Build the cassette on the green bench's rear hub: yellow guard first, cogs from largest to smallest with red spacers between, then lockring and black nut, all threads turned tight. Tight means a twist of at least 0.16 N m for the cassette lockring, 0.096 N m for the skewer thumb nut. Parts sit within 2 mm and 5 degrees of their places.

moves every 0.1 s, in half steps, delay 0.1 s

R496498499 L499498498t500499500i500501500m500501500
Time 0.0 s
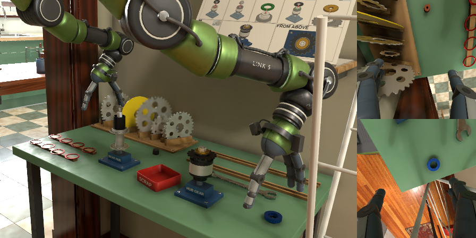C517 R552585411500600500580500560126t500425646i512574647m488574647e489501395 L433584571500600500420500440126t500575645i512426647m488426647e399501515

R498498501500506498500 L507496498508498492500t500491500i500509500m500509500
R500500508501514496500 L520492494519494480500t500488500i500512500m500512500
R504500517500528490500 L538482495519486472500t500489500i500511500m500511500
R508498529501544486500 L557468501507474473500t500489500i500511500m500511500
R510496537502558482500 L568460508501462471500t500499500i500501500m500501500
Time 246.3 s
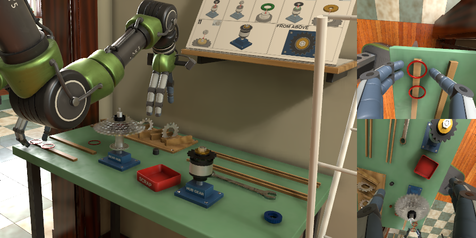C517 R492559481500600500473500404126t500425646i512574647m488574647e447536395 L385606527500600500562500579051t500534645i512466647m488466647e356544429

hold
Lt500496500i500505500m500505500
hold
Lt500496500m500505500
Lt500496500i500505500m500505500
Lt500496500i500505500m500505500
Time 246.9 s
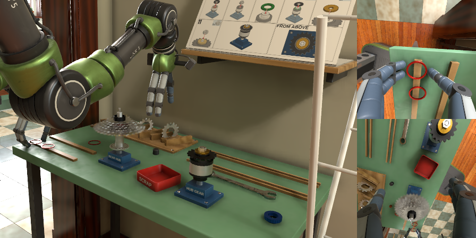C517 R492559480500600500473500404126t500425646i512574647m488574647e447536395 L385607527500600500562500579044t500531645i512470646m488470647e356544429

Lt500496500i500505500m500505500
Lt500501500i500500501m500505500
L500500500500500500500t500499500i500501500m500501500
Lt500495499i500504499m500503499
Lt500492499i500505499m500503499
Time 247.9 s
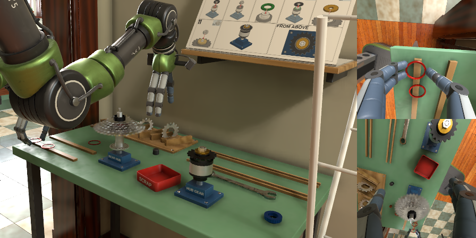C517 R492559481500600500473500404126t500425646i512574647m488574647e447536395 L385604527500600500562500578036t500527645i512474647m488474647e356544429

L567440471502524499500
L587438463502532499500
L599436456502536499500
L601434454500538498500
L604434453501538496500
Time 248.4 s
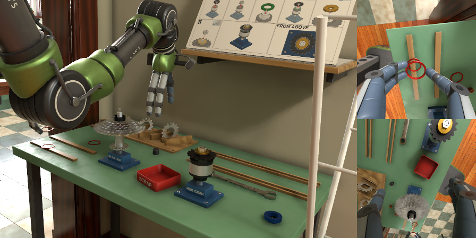C517 R492559480500600500473500404126t500425646i512574647m488574647e447536395 L397593523500600501573499568036t500527645i512474647m488474647e352544430

L603434455501538496500
L604434453503536497500
L605432455503536497500
L604434453503534497500
L605434455501534496500
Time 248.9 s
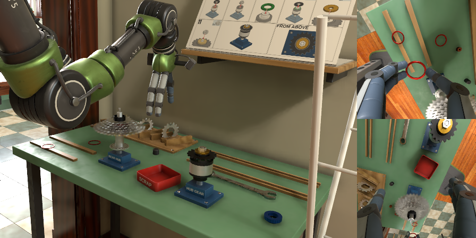C517 R492559480500600500473500404126t500425646i512574647m488574647e447536395 L422578512502600503590497543036t500527645i512474647m488474647e353546439

L606436453501532496500
L606440453500530498500
L606448451498528500500
L601462454497526503500
L592482460494522507500
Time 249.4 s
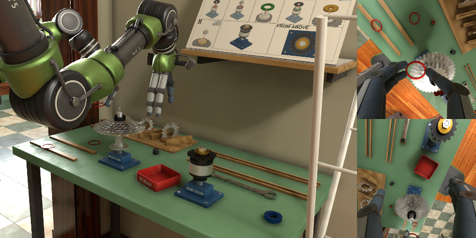C517 R492559480500600500473500404126t500425646i512574647m488574647e447536395 L445565503504600503598496520036t500527645i512474647m488474647e364546450

L571506470494518507500
L544530480
L519540488
L505538495
L499524498
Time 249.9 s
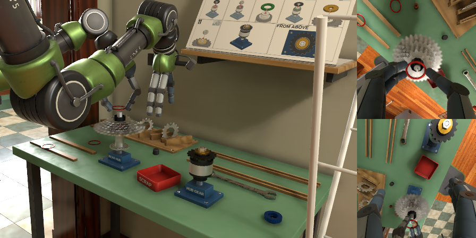C517 R492559480500600500473500404126t500425646i512574647m488574647e447536395 L460567497500600500600500509036t500527645i512474647m488474647e374545455

L499512498
hold
hold
hold
hold
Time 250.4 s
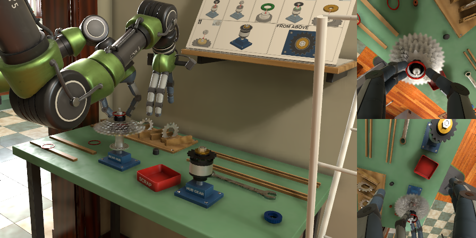C517 R492559480500600500473500404126t500425646i512574647m488574647e447536395 L460570497500600500600500509036t500527645i512474647m488474647e373545455

L500500498
L500502498
hold
L500502500
hold
hold
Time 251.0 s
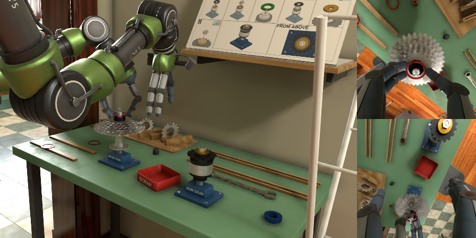C517 R492559480500600500473500404126t500425646i512574647m488574647e447536395 L460570497500600500600500509036t500527645i512474647m488474647e373545455

L499498498
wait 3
L499500498
L499504498
L499506498
L499508498
L500506498
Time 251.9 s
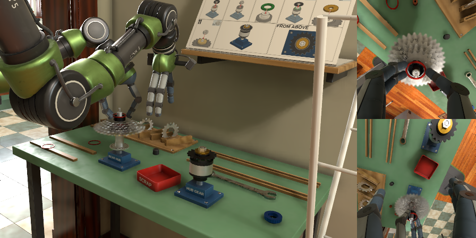C517 R492559480500600500473500404126t500425646i512574647m488574647e447536395 L460571497500600500600500509036t500527645i512474647m488474647e372545455

hold
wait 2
Lt500496499i500504499m500504499
Lt500499500i500501500m500501500
Lt500501500i500499500m500499500
Lt500502500i500498500m500498500
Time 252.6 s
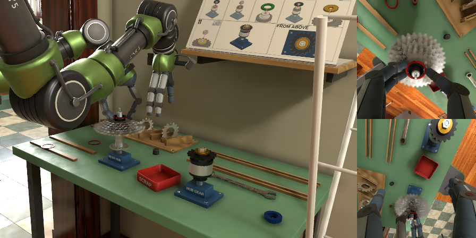C517 R492559480500600500473500404126t500425646i512574647m488574647e447536395 L460572497500600500600500509037t500528645i512473647m488473647e372545454

Lt500503500i500497500m500497500
Lt500504500i500496500m500496500
Li500496500m500496500
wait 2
Lt500501500
L499496498
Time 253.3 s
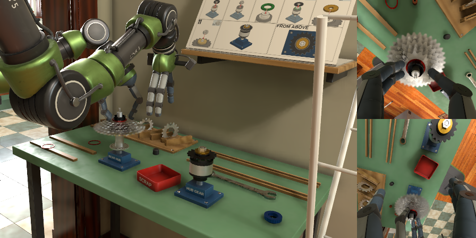C517 R492559480500600500473500404126t500425646i512574647m488574647e447536395 L460572497500600500600500509047t500532645i512468647m488468647e372545454

L499486498
L500472500500502500500
L506452510504510499500
L513442522509518498500t500496501i500505500m500505500
L527454543517534496500t500489501i500512500m500512500
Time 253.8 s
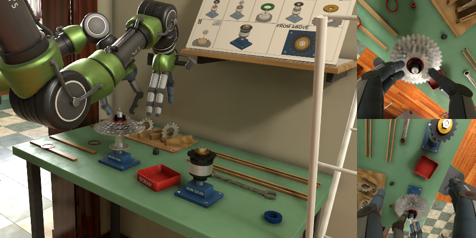C517 R492559480500600500473500404126t500425646i512574647m488574647e447536395 L461568498500600500600500507048t500533645i512468647m488468647e374545455

L538480563524548495500t500488500i500512500m500512500
L548506575528556494500t500491500
L551522578528560494500t500495499i500504499m500504499
L551534578527562492500t500497500i500504500m500504500
L552544576525562492500t500497499i500502499m500502499
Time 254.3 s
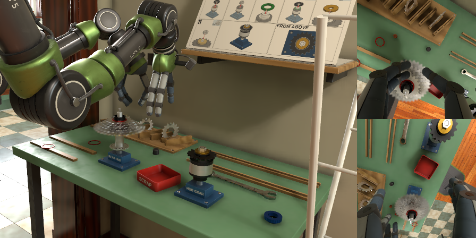C517 R492559480500600500473500404126t500425646i512574647m488574647e447536395 L469565511506599516596499473023t500520646i512480647m488480647e382542462

L553552579523562489500t500495498i500504499m500504499
L555556581524562487500t500499500i500501500m500501500
L555558581520560484500t500497499i500503499m500503499
L551556578519554482500t500501501i500501501m500501501
L545548568514546483500t500499500i500501500m500501500
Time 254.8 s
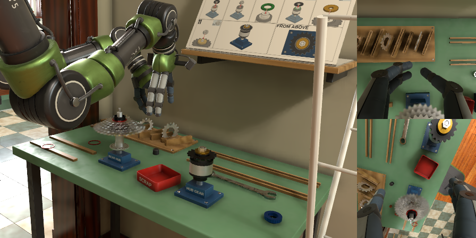C517 R492559480500600500473500404126t500425646i512574647m488574647e447536395 L482577531525593526571500430015t500516644i512484646m488484646e389538472

L536540556512536486500t500501501i500500501m500500501
L526528539507526489500
L517516525504518493500
L507506512
hold
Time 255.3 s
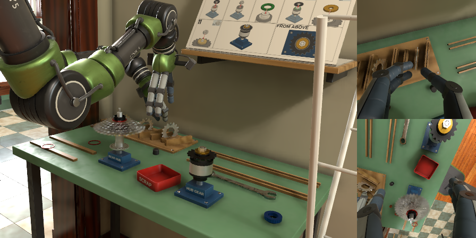C517 R492559481500600500473500404126t500425646i512574647m488574647e447536395 L489585542539589524553500415016t500517645i512484647m488484647e396532482

hold
hold
L504508499502500499500
L510520502
L513528505
L515532508
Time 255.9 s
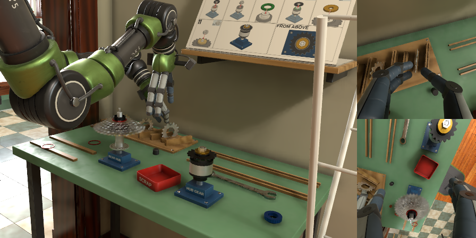C517 R492559480500600500473500404126t500425646i512574647m488574647e447536395 L491587542540588525552500415016t500517645i512484647m488484647e397531483

L513528507
L509522506t500496500i500505500m500505500
L506512501t500495500
Lt500495500i500506500m500506500
Lt500495500i500506500m500506500
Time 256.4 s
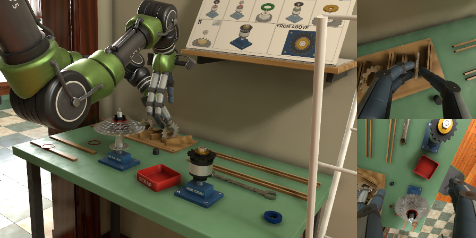C517 R492559481500600500473500404126t500425646i512574647m488574647e447536395 L493592544540588525552500415009t500513645i512488647m488488647e400528486

Lt500495500i500506500m500506500
Lt500495500i500506500m500506500
L499496498t500497500i500502500m500502500
L499488498t500492496i500506497m500507497
L497474497500498500500t500484491i500512493m500513493
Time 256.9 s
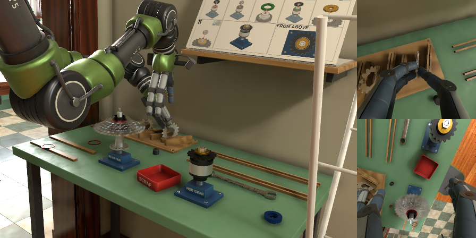C517 R492559480500600500473500404126t500425646i512574647m488574647e447536395 L493592544540588525552500415000t500509646i512493648m488493648e400528486

L493454494499498498500t500479487i500517490m500517490
L489438487496496491500
L471434468489490479500t500480489i500517492m500517491
L451440447479484466500t500481490
L434446431471480458500
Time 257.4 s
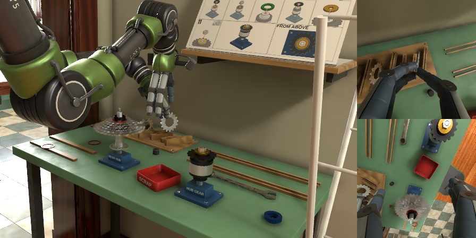C517 R492559481500600500473500404126t500425646i512574647m488574647e447536395 L492583542544587524555495416000t500507644i512494646m488494646e396531483

L427448425464478452500
L426450421458478453500
L426452421453478456500
L426452421450480459500
L428454423450482461500
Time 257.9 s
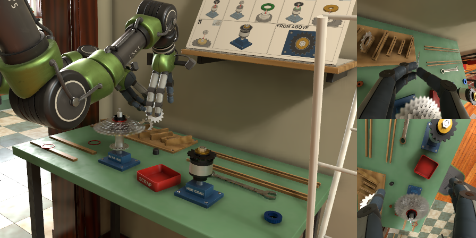C517 R492559480500600500473500404126t500425646i512574647m488574647e447536395 L478572526567573511559457432000t500507644i512494646m488494646e375543465

L428454423448484461500
L427456425445484462500
L430462424444486466500
L431470426444488468500
L436488431447488473500
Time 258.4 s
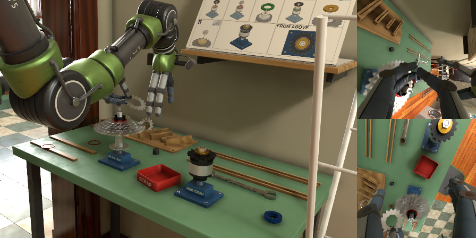C517 R492559480500600500473500404126t500425646i512574647m488574647e447536395 L463562510584553496549421464000t500507644i512494646m488494646e359546446

L445508439450490478500
L463530458464494485500
L481546477481498491500
L494544490
L499534498
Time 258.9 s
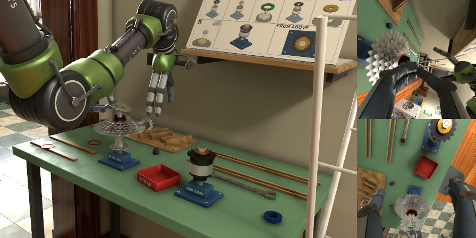C517 R492559480500600500473500404126t500425646i512574647m488574647e447536395 L453565498592537487536407494000t500507644i512494646m488494646e351545433

L499518498
L499506498500500500500
hold
hold
L499500498
